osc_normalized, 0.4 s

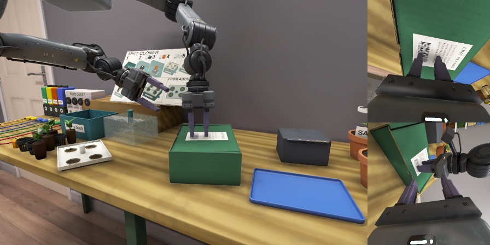R 287 -89 200, 85 -28 -45, 47 -3 88, 60. L 410 -134 102, 2 -17 -98, 100 -6 4, 32. Base. Camera 396 -776 294, -5 97 -24, 100 5 -2

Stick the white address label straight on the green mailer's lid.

[0.000, 0.000, 0.000, 0.000, 0.000, 0.000, -0.29, -0.002, 0.001, 0.216, -0.010, -0.077, 0.002, -0.48, 0.000, 0.000, 0.000]
